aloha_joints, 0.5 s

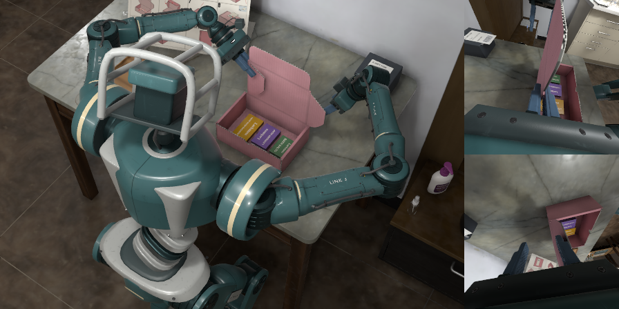R joints 89 46 -90 81 -65 71 -56, 540 -172 179, 2 52 -86, -100 5 1, 55. L joints 82 43 -87 84 135 -58 -70, 518 78 191, -5 -82 -57, -100 6 0, 6. Torso joints 348. Base. Camera -570 -594 1569, 48 33 -82, 55 -83 -1
[1.431, 0.756, -1.524, 1.462, 2.350, -1.013, -1.217, 0.05, 1.559, 0.802, -1.574, 1.422, -1.129, 1.236, -0.978, 0.50, 0.348, 0.000, 0.000, 0.000]

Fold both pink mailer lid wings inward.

[1.428, 0.757, -1.528, 1.462, 2.346, -1.005, -1.211, 0.00, 1.451, 0.903, -1.498, 1.645, -1.040, 1.042, -0.945, 0.46, 0.348, 0.000, 0.000, 0.000]
